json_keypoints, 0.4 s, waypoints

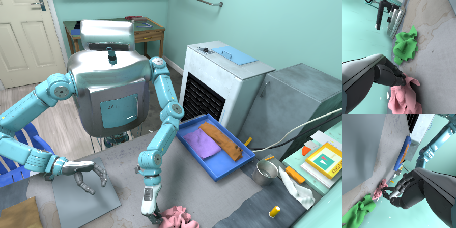R 516 -229 130, 89 24 -37, -26 97 1, 26, tips 15 26 124, 21 68 125, 4 68 125. L 694 -70 50, 39 27 -88, -66 75 -7, 0, tips 15 -39 126, 23 -49 125, 4 -48 126. Base. Camera 945 -253 814, -62 46 -64, 53 84 9
{"right": {"points": [408.9, -258.1, 175.2, 522.3, -251.4, 130.2, 510.2, -206.4, 130.5], "thumb": [14.9, 26.1, 124.2], "index": [20.7, 67.6, 125.0], "middle": [3.9, 67.6, 125.4]}, "left": {"points": [646.4, -102.5, 155.7, 687.1, -62.9, 49.5, 700.3, -77.8, 50.9], "thumb": [14.7, -38.7, 126.3], "index": [23.3, -49.3, 125.3], "middle": [4.1, -48.4, 125.8]}, "base": [0.0, 0.0, 0.000]}

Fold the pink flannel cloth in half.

{"right": {"points": [409.4, -258.9, 175.3, 522.6, -251.5, 129.8, 510.2, -206.5, 130.3], "thumb": [15.1, 26.0, 124.2], "middle": [3.9, 67.6, 125.3]}, "left": {"points": [645.8, -98.4, 172.8, 685.4, -60.0, 65.7, 698.7, -74.9, 67.2], "thumb": [16.0, -57.5, 120.0], "index": [20.4, -39.2, 121.0], "middle": [4.5, -42.7, 123.0]}, "base": [0.4, 0.1, 0.000]}
